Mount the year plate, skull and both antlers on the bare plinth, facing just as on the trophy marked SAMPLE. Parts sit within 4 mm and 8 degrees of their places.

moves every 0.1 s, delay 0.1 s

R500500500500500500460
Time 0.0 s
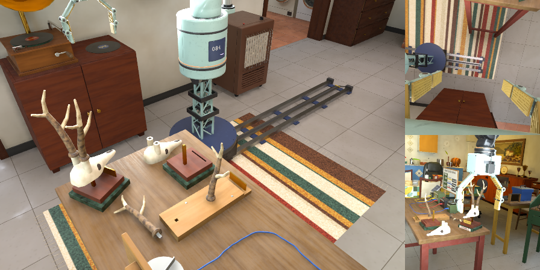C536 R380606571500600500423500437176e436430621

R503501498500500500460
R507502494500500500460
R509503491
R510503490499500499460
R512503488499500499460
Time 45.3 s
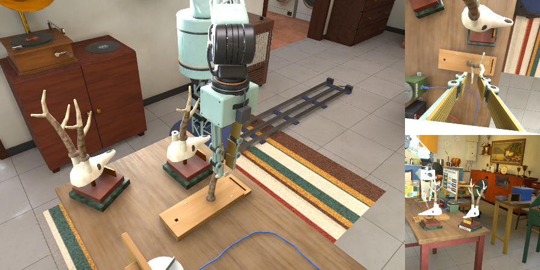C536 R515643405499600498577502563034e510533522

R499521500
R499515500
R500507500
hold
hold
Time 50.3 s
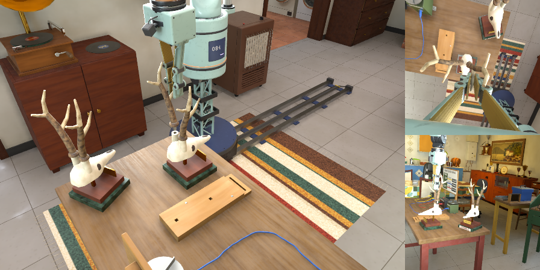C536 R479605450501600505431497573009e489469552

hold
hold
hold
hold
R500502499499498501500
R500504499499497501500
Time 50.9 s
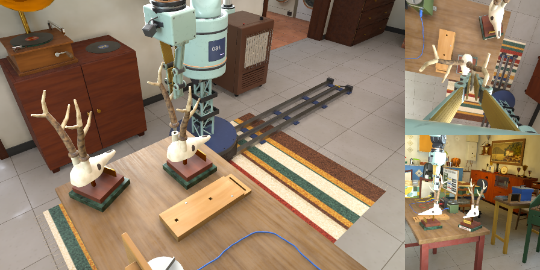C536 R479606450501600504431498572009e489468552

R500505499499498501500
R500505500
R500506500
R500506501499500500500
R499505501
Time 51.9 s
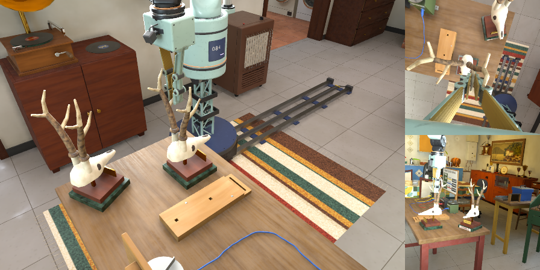C536 R478611452502600500429502571009e488467553

R498504502498500499500
R498505501
R499505501499500499500
R499505500
R500500500
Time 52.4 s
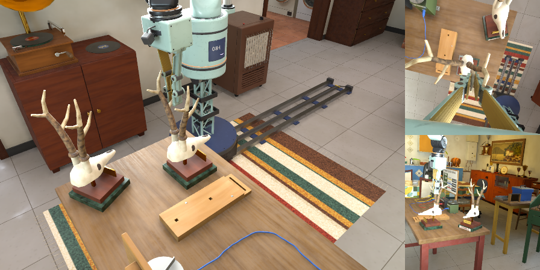C536 R477613452504600498429504571009e486466554

hold
hold
hold
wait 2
R500500500500500500524
hold
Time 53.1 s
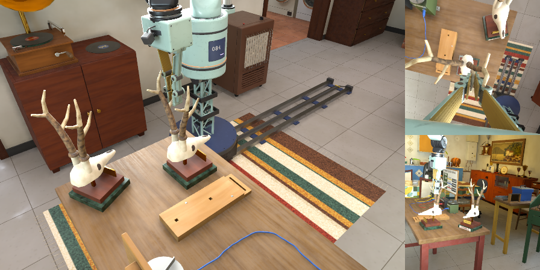C536 R478613452504600498429504571009e486466554

hold
hold
hold
hold
R503492503
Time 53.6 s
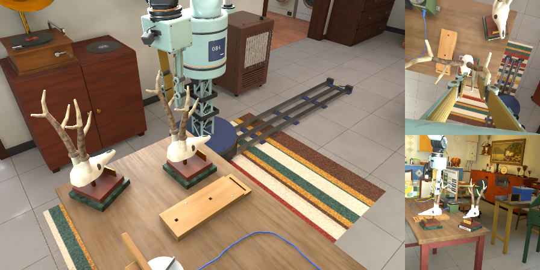C536 R478613452504600498429504571034e486466554

R508482507
R513470512
R516464514
R517462514
R517463514
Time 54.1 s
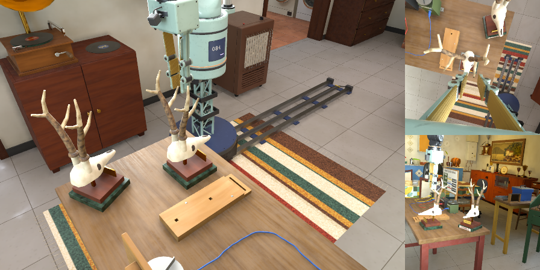C536 R484598458504600497429505571034e490455563

R514470512
R510478510
R506488505
R504494502
hold
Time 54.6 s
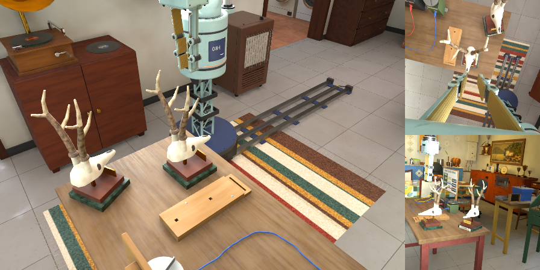C536 R489588462504600497429505571034e493449569

hold
hold
hold
hold
hold
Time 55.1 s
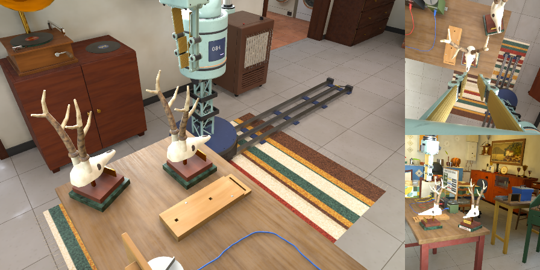C536 R489588462504600498429504571034e493449569

hold
hold
hold
hold
hold
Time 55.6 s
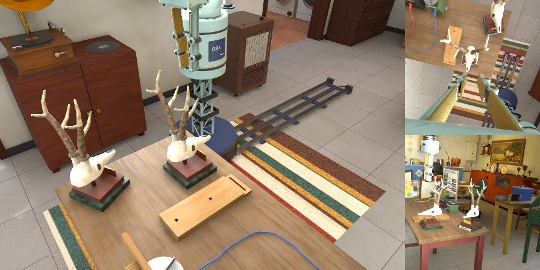C536 R489588462504600498429504571034e493449569

done
